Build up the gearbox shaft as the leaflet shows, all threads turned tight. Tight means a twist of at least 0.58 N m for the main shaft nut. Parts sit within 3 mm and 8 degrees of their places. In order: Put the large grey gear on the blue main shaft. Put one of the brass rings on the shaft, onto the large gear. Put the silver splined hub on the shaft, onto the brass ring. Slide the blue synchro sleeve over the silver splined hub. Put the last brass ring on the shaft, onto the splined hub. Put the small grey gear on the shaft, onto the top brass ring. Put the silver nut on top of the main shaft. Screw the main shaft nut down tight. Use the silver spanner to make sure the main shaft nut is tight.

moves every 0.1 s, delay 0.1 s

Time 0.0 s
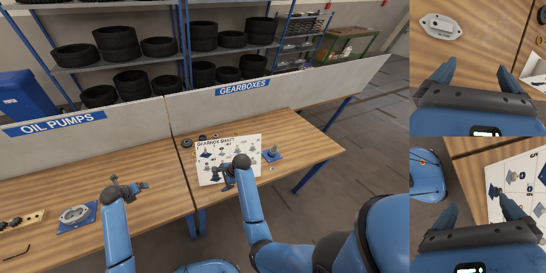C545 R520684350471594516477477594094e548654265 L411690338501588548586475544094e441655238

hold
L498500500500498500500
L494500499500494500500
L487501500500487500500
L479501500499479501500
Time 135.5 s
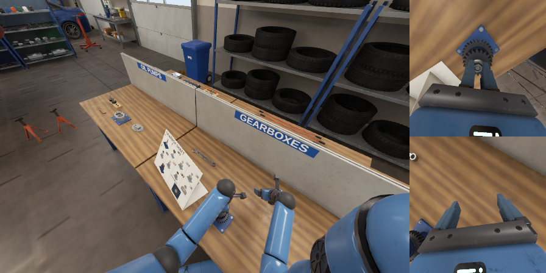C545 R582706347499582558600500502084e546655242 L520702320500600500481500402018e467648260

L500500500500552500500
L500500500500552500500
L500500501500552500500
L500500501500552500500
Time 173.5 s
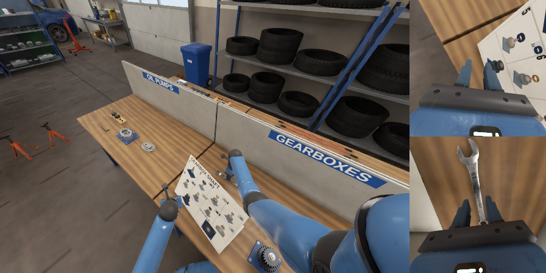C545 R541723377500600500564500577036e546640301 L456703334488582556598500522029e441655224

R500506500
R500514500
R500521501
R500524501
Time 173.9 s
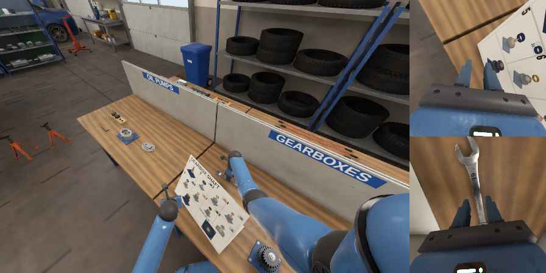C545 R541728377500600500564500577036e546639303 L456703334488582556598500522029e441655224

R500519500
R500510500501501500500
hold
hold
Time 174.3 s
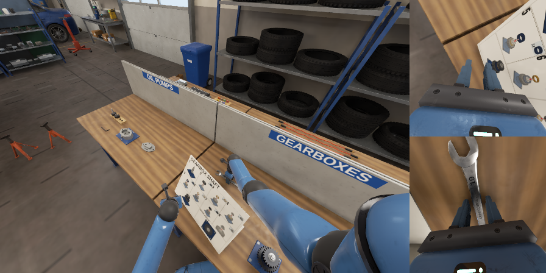C545 R541735377500600500564500577036e546633309 L456703334488582556598500522029e441655224

hold
hold
R500500500500500500464
hold
hold
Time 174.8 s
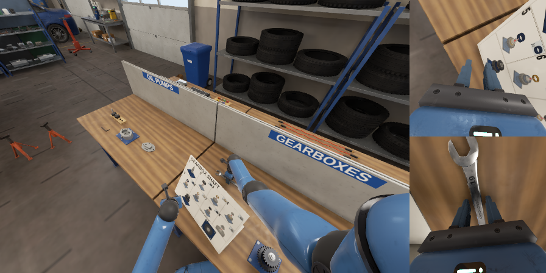C545 R541735377500600501564499577036e546634309 L456703334488582556598500522029e441655224

hold
hold
hold
hold
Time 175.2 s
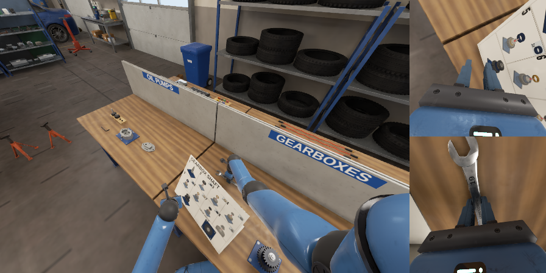C545 R541735377500600501564499577019e546634309 L456703334488582556598500522029e441655224

hold
R500494501
R501487503
R507478510500501500500
R514471518500503501500
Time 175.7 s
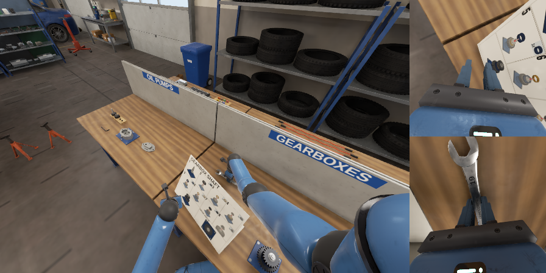C545 R541733377500600500564499577019e546635307 L456703334488582556598500522029e441655224

R521469524500505501500
R528472525500506500500
R534475519500507499500
R536477508500508500500
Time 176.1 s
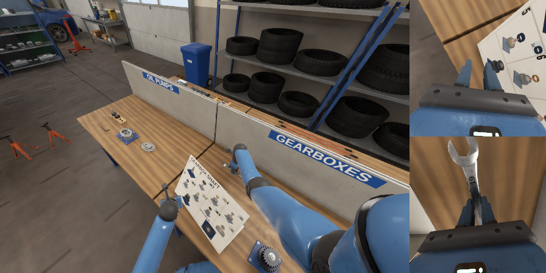C545 R550720387499600501569500572019e550630313 L456703334488582556598500522029e441655224

R536480492500508500500
R535482478500507500500
R531486467500507500500
R526488460500507499500
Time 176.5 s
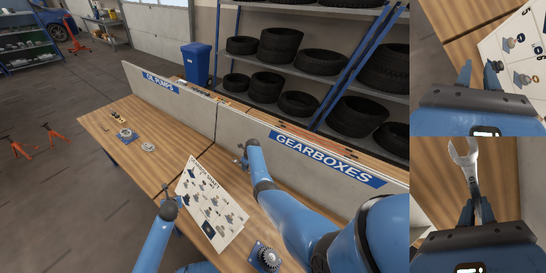C545 R566711385500600501577500563019e557635307 L456703334488582556598500522029e441655224

R522491456500507499500
R519493454500507500500
R516495453499507500500
R514496453499506500500
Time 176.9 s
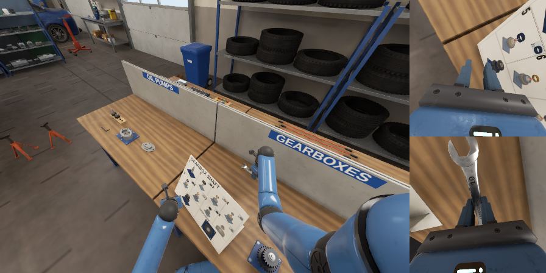C545 R576707366500600501584499554019e559647288 L456703334488582556598500522029e441655224

R511496455499506500500
R508497460500505500500
R505498471500504500500
R503499482
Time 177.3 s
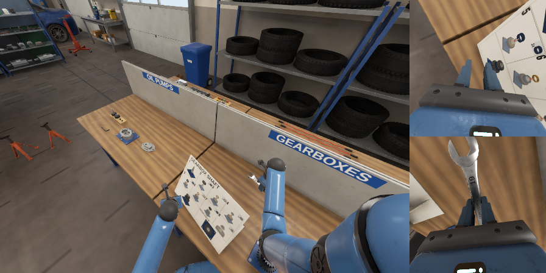C545 R582705347500600501588500547019e557653271 L456703334488582556598500522029e441655224

R501499493499501500500
R500500499
hold
hold
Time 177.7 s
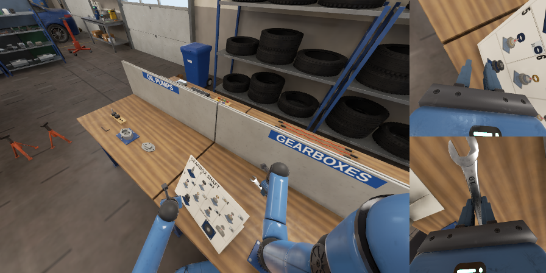C545 R583705342500600500590500545019e556654267 L456703334488582556598500522029e441655224

B500501499
B496505492
B489514479
B482523465
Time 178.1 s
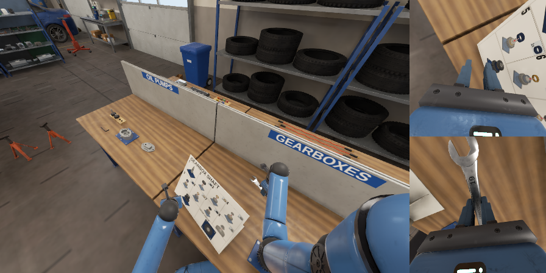C545 R582705342500600500589500545019e556654266 L456703333488582556598500522029e440655223

B478530456
B476534451
B476534450
B478530455
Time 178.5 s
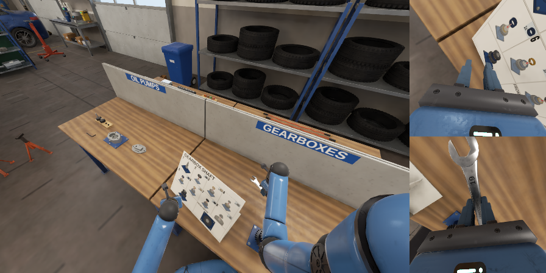C545 R582705342500600500589500545019e555654267 L456703334488582556598500522029e440655224

B483523465
B490514477
B497505491
hold
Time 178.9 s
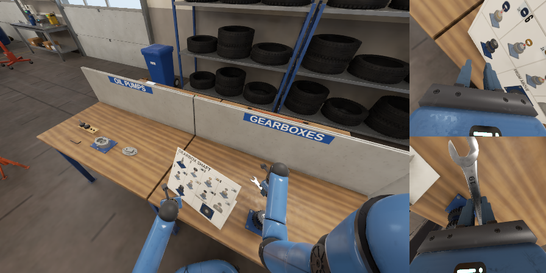C545 R583704343500600501589500545019e557654268 L457703334488582556598499522029e442655225

hold
hold
hold
hold
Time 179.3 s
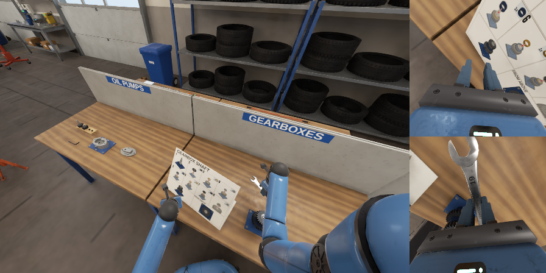C545 R582705342500600500589500545019e555654266 L456703333488582556598500522029e440655223

hold
hold
hold
hold
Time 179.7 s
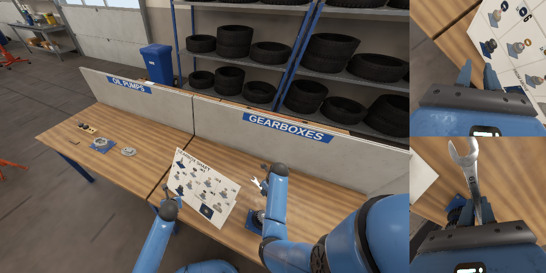C545 R583705343500600500589500545019e556654268 L456703334488582556598500522029e441655225

R500495500500499500500
R501491500500498500500
R504489502500494500500
R508488505500489500500
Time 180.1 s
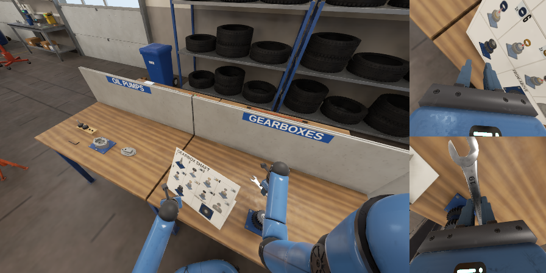C545 R583703342500600500589500546019e556654267 L456703334488582556598500522029e441655224

R513490508500485500500
R516493508500483500500
R517495506500482500500
R516497503500482500500
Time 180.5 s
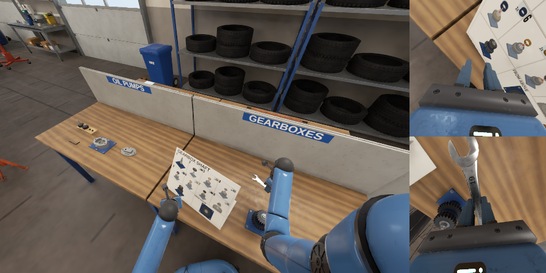C545 R588699345500600500577500564019e559652272 L456703334488582556598500522029e441655224

R516497500500482500500
R515497497500482500500
R514499494500482500500
R513500493500482500500
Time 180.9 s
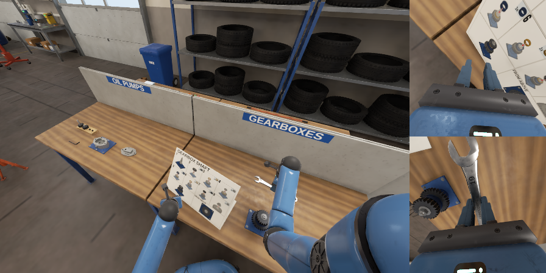C545 R595698346499600500556500583019e561651274 L456703334488582556598500522029e441655224

R511500490500482499500
R509500488500482499500
R507501487500482500500
R505501486500482500500
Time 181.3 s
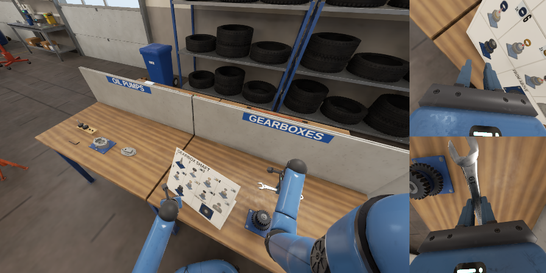C545 R600699342500600500531500595019e562652272 L456703334488582556598500522029e441655224

R504501486500482500500
R503502485500482500500
R503502484500482500500
R502502483499483500500
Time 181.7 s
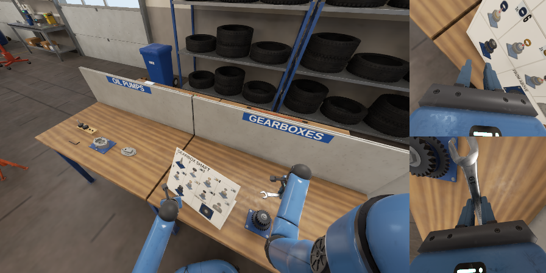C545 R602700335500600500503500600019e561653268 L456703334488582556598500522029e441655224

R501503482499483500500
R500504482500483500500
R499505485500486500500
R499504489500491500500
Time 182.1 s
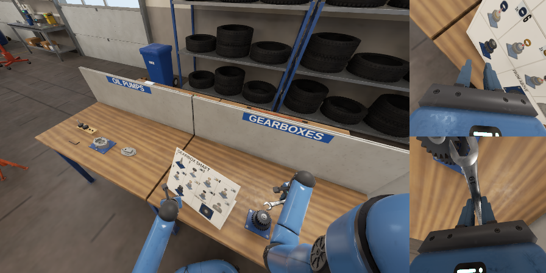C545 R603702328500600500476500597019e558654262 L456703334488582556598500522029e441655224

R500504494500495500500
R500505498
hold
hold
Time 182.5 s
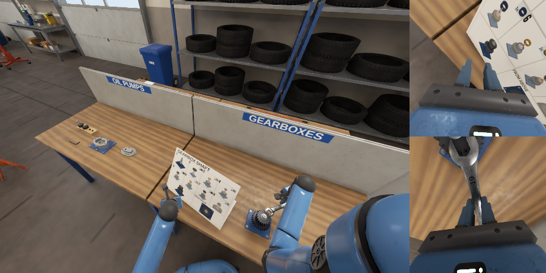C545 R603704325500600500467500594019e557655260 L456703334488582556598500522029e441655224

hold
hold
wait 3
R499500499
R497499498
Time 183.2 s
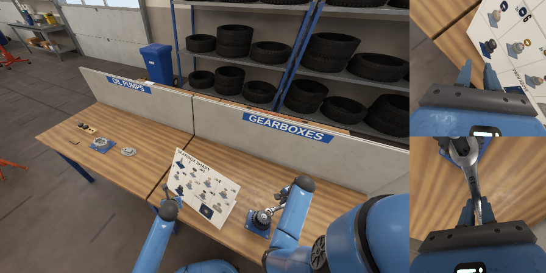C545 R603704325500600500467500594019e557655260 L456703334488582556598500522029e441655224

R496499497
R495499496
R495499496
R495499497
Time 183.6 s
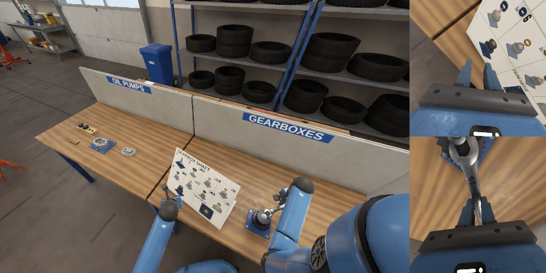C545 R601704323500600500467500594019e556655258 L456703334488582556598500522029e441655224

R495500496
R493500495500499501500
R494498495
R495498496
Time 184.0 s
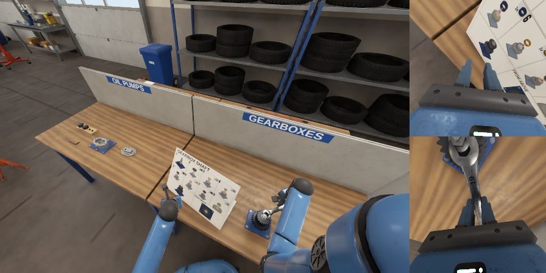C545 R599704322500600500468500595019e554655256 L456703334488582556598500522029e441655224

R496499496
R496500496
R496500497
hold
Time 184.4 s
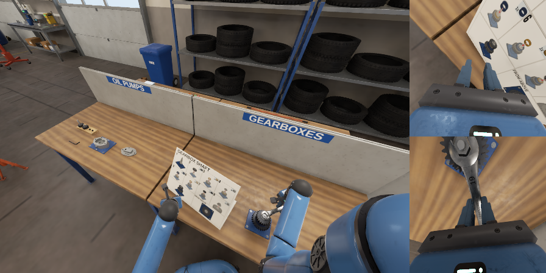C545 R597704320500600500468500595019e553655254 L456703334488582556598500522029e441655224

hold
R501499495500505500500
R502499491500509500500
R502499490500511500500
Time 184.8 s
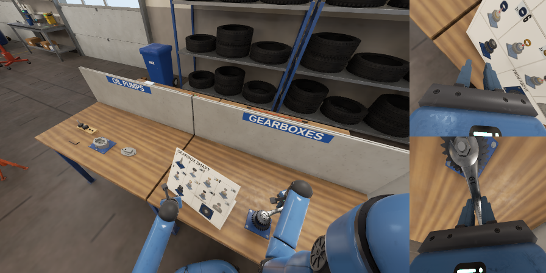C545 R597704319500600500472500596019e552655254 L456703334488582556598500522029e441655224

R502499489500512500500
R502499488500512500500
R501499489500512500500
R500499491500509500500
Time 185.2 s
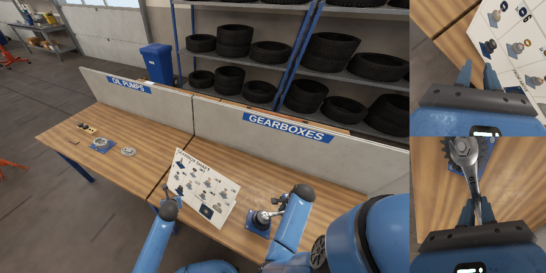C545 R598704315500600501488499599019e551655251 L456703334488582556598500522029e441655224

R500499493500507500500
R500499493500506500500
R500499494499505500500
R500499494499505500500
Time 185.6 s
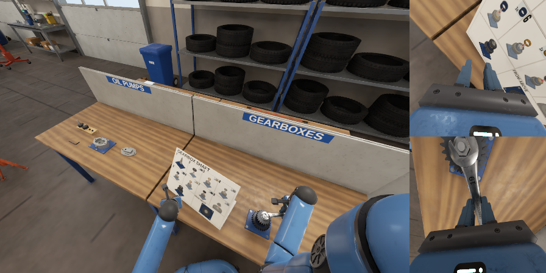C545 R598704313500600501496499600019e550655250 L456703334488582556598500522029e441655224

R499499493500506500500
R499499491500509500500
R499499489499511500500
R499499491499509500500
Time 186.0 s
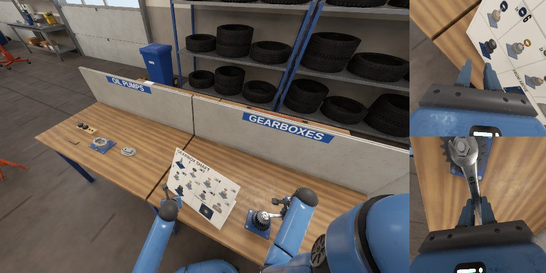C545 R598704311500600501504499600019e549655248 L456703333488582556598500522029e441655223

hold
hold
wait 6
R499499499499499501500
R500499501499496501500
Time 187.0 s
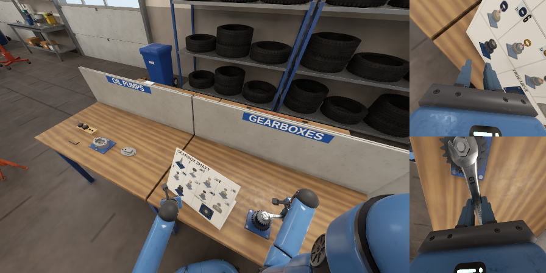C545 R598704310500600501508499600019e548655248 L456703334488582556598500522029e441655224

R503499502
R507499502500498500500
R513498502
R517497503
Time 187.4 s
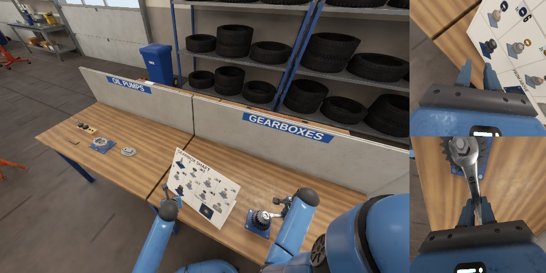C545 R600704312500600500505500600019e550655250 L456703334488582556598500522029e441655224

R514493502
R510486502
R510476502
R512469503
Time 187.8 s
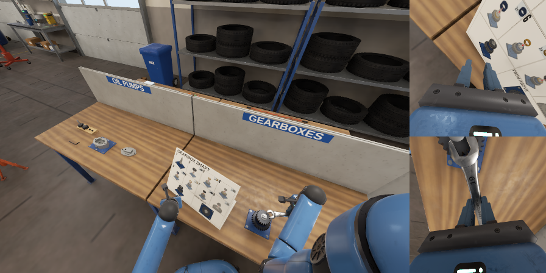C545 R605701313500600500504500600019e553655254 L456703334488582556598500522029e441655224

R511474503
R508483502
R504492501
R501497500
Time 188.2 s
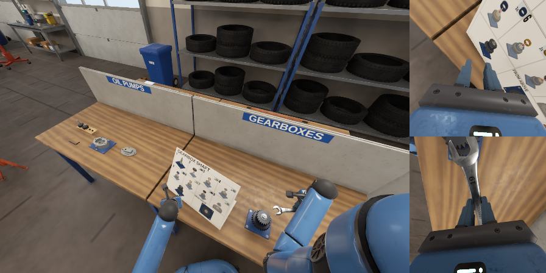C545 R610690314500600500504500600019e558655258 L456703334488582556598500522029e441655224

hold
hold
hold
R500499501502500500500
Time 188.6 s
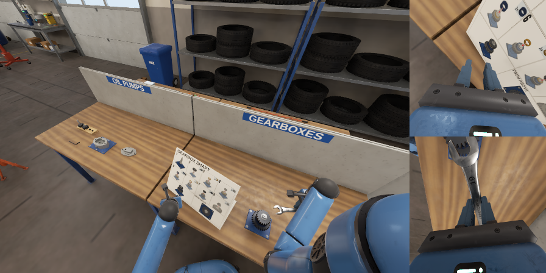C545 R610690314500600500504500600019e558655258 L456703334488582556598500522029e441655224

R500499501504500500500
R500499502507500499500
R500499502511500499500
R500499502512500500500
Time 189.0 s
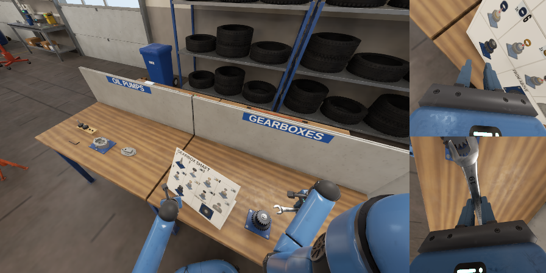C545 R610690315500600506504494600019e556655256 L456703334488582556598500522029e441655224

R500498502512500500500
R500499502509500499500
R500499502505500499500
hold
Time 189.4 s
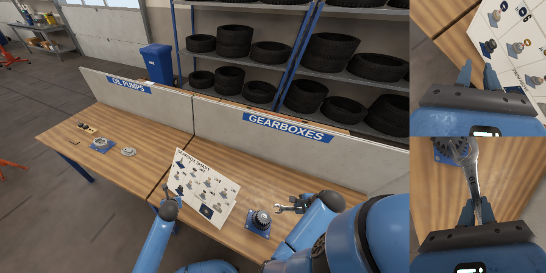C545 R610690316501597523504477597019e552655252 L456703334488582556598500522029e441655224

hold
hold
hold
B502497505
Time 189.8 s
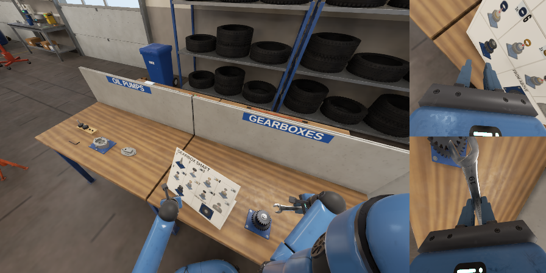C545 R610690316501597524504476597019e551655251 L456703334488582556598500522029e441655224

B509489518
B520478535
B528468549
B532464557
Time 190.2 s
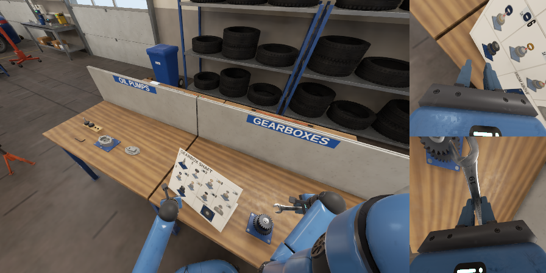C545 R611689317502597525504475597019e553656254 L457703335488582557598499522029e443655227

B532465556
B527470547
R496497497501500500500 B518480532
B507493514
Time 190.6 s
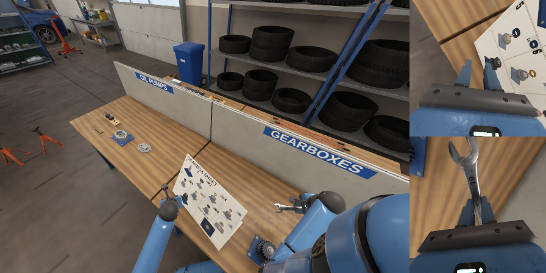C546 R609691315501597524504476597019e549655249 L455703333487582556598500522029e438655222

hold
hold
hold
hold
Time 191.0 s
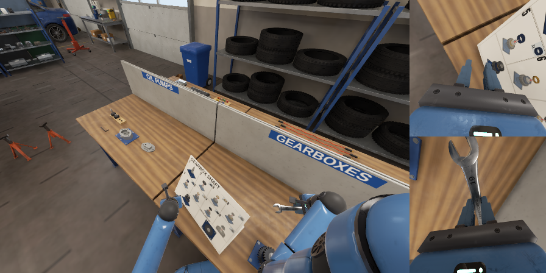C545 R611689316501597525504475597019e552656252 L457703334488582556598499522029e442655225

hold
hold
hold
hold
